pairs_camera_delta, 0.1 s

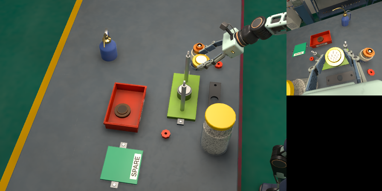R 250 -153 1543, -67 34 67, 18 -79 58, 73. Camera 1416, -4 -59 -80

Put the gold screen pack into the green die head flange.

position x=+9 y=+36 z=+38 rotation rx=+0.1 ry=-0.1 rz=-0.3 grip=-9
